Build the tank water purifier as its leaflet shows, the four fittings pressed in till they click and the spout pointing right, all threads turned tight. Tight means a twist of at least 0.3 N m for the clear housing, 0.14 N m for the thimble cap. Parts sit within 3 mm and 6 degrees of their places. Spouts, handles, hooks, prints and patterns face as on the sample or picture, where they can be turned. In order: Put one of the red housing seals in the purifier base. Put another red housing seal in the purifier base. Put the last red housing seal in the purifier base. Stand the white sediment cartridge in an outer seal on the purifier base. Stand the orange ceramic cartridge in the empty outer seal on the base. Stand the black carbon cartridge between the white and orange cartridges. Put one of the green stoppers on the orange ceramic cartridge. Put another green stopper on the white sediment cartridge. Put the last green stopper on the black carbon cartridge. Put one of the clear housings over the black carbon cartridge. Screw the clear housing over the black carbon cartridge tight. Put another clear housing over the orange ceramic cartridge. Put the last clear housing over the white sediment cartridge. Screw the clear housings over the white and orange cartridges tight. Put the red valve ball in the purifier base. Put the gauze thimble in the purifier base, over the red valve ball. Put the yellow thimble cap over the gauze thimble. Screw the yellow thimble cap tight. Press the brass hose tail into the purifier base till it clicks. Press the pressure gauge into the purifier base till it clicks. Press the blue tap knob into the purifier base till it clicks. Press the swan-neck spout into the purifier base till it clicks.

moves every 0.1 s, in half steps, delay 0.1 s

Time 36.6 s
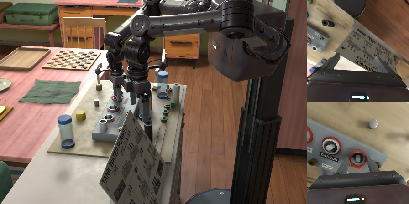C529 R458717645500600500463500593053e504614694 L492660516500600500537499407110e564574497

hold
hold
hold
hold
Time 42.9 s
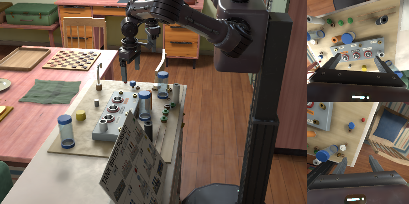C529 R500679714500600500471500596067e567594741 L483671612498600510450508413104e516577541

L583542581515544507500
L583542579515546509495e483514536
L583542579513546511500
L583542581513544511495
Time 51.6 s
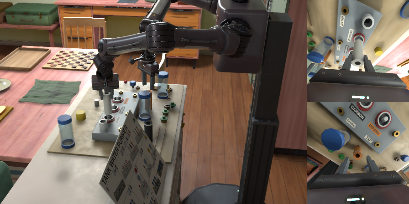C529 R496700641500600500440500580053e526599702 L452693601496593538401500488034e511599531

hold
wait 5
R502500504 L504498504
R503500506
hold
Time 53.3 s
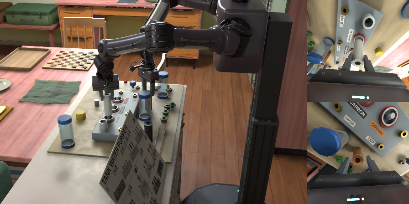C529 R496711641500600500440500580053e524605700 L452696602496593537401500488034e511600532

R502516502 L502518502
L504520502
L506522501
L506524501
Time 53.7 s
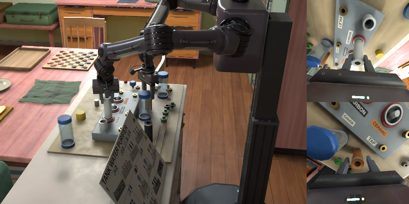C529 R496713641500600500440500580053e524607700 L452700602495593537401500488034e510602533

L504524502
L504522502
L504524502
L504530502
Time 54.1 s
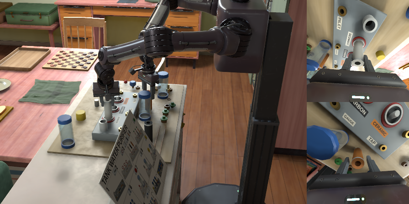C529 R497712641500600500440500580053e524607700 L452702602495593537401500488034e510604534

L504532502
hold
hold
hold
hold
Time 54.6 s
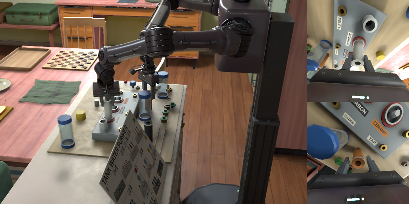C529 R497712641500600500440500580053e523607700 L452702602495593537401500488034e509604534

hold
R496500500
hold
R496500502
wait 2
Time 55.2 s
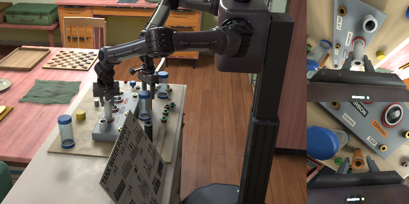C529 R496712641500600500440500580053e523607700 L452702602495593537401500488034e509604534

hold
L504524502
L504516500
L504508500
R502500500500500500495 L504502500498500500513
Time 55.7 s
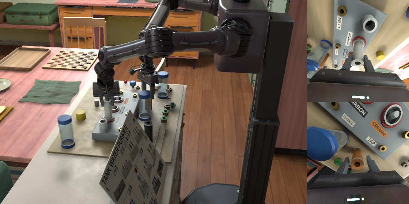C529 R496713641500600500440500580053e523607700 L452702602495593537401500488034e510604533

L504500500
R504498500500500500495
hold
hold
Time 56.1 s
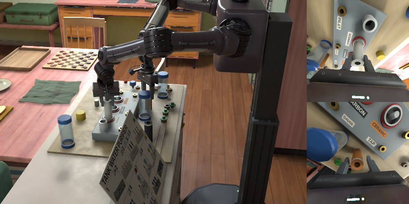C529 R496713641500600500440500580053e523607700 L452702602495593537401500488046e510604533

hold
hold
R502500502500500502495
hold
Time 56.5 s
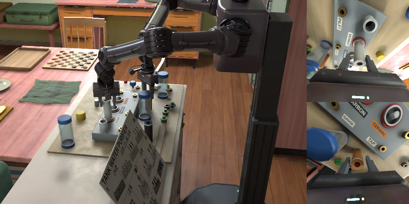C529 R496713641500600500440500580043e523607700 L452702602495593537401500488047e510604533

R502498502500500500495
hold
R502500502500500500495
hold
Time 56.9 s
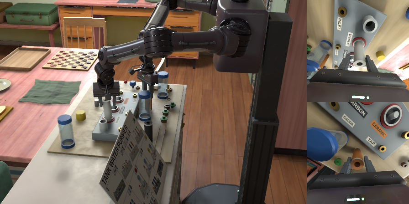C529 R496712641500600500440500580034e524607700 L452702602495593537401500488047e510604533

R504500502500500500495
hold
R502500502500500500495
R502496502500500500504 L502494502
R502478500 L502478502
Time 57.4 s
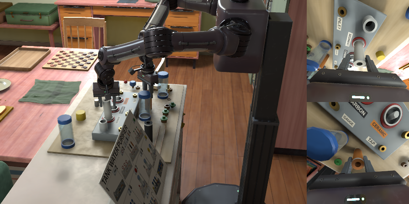C529 R496712641500600500440500580034e524607700 L452702602495593537401500488047e510603533

R498458500e504470502 L504460500
R490448503 L513446493498500500500e508470495
R482448504 L527442486494500499500e513460489
R470456505 L552464470488500499500e518468478
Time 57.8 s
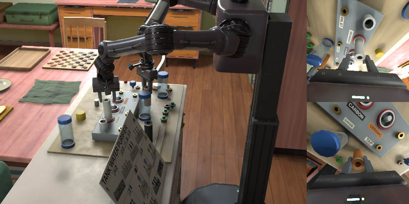C529 R494704641500600500440500580034e525600701 L454693601495593535401500488047e513597530

R456464506 L576496453484500497506e523482466
R428464508 L591512440480498496500e527494458
R401460512 L599518435478500496500e526508456
R389460513 L603518433476500496500
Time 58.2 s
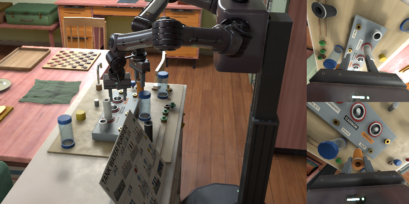C529 R481695643500600500440500580034e524596695 L471692590497597523401500487047e519595519

R393466513 L605518433476500496500
R421484513 L599518437476500496500
R451500508 L588516444480500498500
R478510506 L561520463486500497500
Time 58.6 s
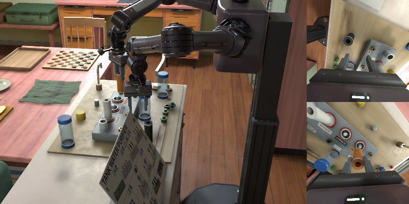C529 R460690645501600500440500580034e520598682 L492696575499600505401500487053e526596511

R494514504 L535524481492500499500e498518498
R502514504 L516516495496500498500e494518501
R504510504
hold
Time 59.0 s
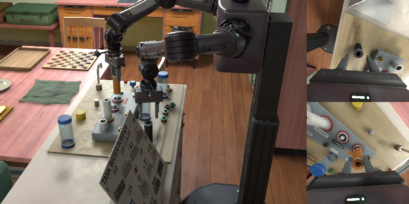C529 R458693646500600500440500580034e520600682 L499700571500600500401500487053e526599510

R504500502
hold
hold
hold
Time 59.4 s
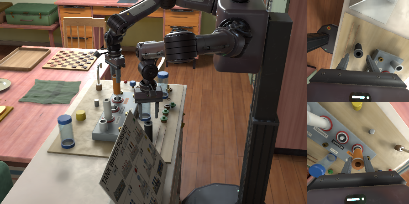C529 R458694645500600500440500580034e520600681 L499700571500600500401500487053e526599510

hold
hold
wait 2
R508498501
R510496503
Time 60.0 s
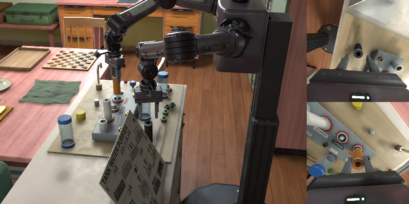C529 R458694645500600500440500580034e520600682 L498700571500600500401500487053e526599510

hold
hold
hold
R502502500
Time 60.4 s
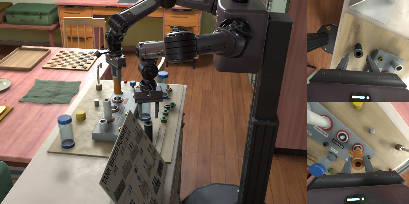C529 R458693646500600500440500580034e520600682 L498700571500600500401500487053e526599510

R502506498
R504508500
R504508502
R504508502
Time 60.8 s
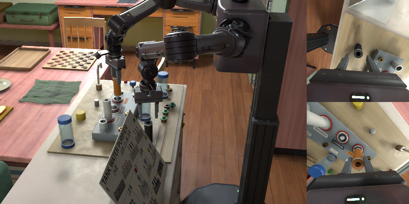C529 R458695645500600500440500580034e520601682 L498700571500600500401500487053e526599510

R504506502
R504504502
hold
hold
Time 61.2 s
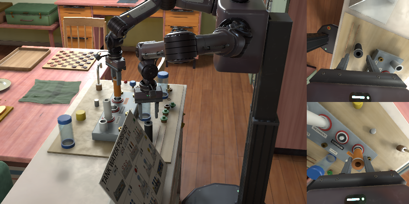C529 R458697645500600500440500580034e520602681 L498700571500600500401500487053e526599510

hold
R504506502 L502514502
R504516504 L502528500
R504522504 L502538500e487526509
R506528503 L500544502e488536505
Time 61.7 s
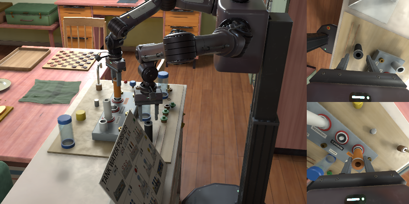C529 R458699645500600500440500580034e520603681 L498704570500600500401500487053e525602511

R506532503 L502540502
R506530503 L502530502
R506528503 L502516502
R508532503
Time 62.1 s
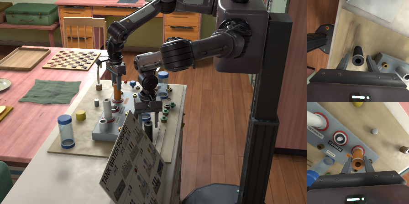C529 R458703645500600500440500580034e519606680 L498712571500600500401500487053e523606512

R508534503 L500500502
hold
hold
hold
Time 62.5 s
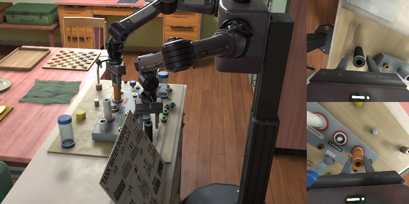C529 R458703645500600500440500580034e519607680 L499712571500600500401500487053e523606512

hold
hold
L498498502
L496498502
hold
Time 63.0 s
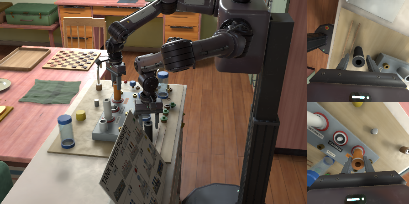C529 R458703645499600500440500580034e519607680 L498712571500600500401500487053e523606512

hold
hold
R508526503 L498500502
R508518503
R506508501
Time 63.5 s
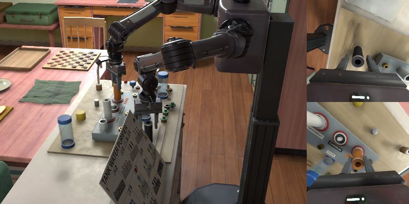C529 R458703645499600500440500580034e519606681 L498713571500600500401500487053e523607512

R506502501500500498513 L502498502500500502495
hold
R508500501 L504498502500500500495
L504498502500500500495
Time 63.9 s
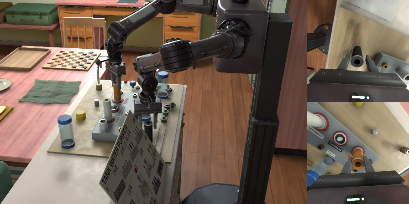C529 R458703645500600500440500580036e519606681 L498713571500600500401500487048e524607511

hold
L504498502498500500495
hold
L502500502500500500495
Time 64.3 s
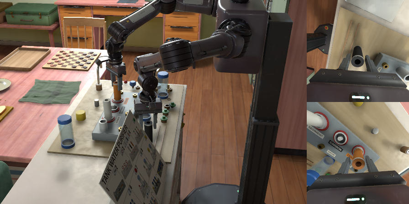C529 R458703645500600500440500580047e519606681 L498712571500600500401500487043e523606512

L502500502500500500495
L502498502500500500495
L502498502500500500495
L502500500500500500495
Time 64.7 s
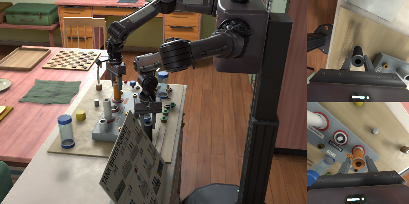C529 R458703645500600500440500580047e519606681 L498712571500600500401500487034e523606512

hold
L504500502500500500495
R504496502 L504500502500500500504
R504480502e501484492
R504460504e502476496 L502496502
R514442501500498500500e504468506 L500478504
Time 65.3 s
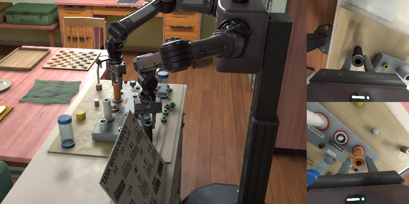C529 R458700645500600500440500580047e520603682 L498712571500600500401500487034e523606512

R532440495500496500500 L495460510
R565462486500492500500 L477450534
R594486478500490500495 L457448560
R610502475500488500500e514486543 L439454581
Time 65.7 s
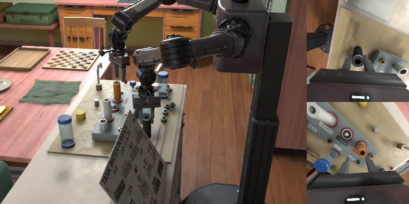C529 R468690642500600500436500577047e523596691 L494704575500600500401500487034e520602517

R616508472500486500495 L428462592
R618516470500484500500 L426466595
R616526468500484498495 L426468597e457486606
R606550471500488498500 L426470595e464490615
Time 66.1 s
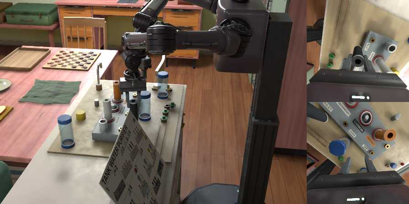C529 R493693636499600500428499569042e524595697 L478696596501600500401501487034e509599538

R592574474500488500495 L426472595e472496621
R581584479500490500500 L430476592
R571580482500492500495e486550477 L433480584
R549564488500494500500e490538479 L451492560
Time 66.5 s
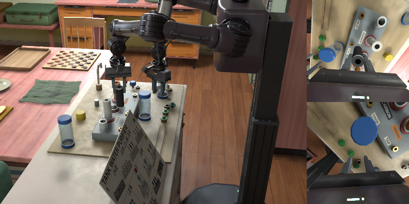C529 R513709630499600500423499563032e522605693 L461690617501600500401501487034e505598564

R528544494500496500500e495530484 L471504537
R512522495e498518496 L487512515
R504506496e500506498 L498514500500500502500
Re500500500 L504512496
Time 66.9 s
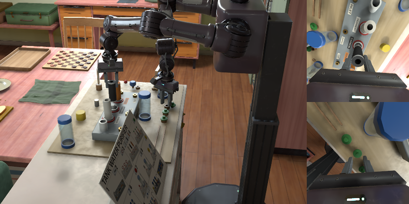C529 R518717629500600500421500561032e521609691 L455692624500600500401500487034e505601572

L504508496
L502502498
L504502500
hold
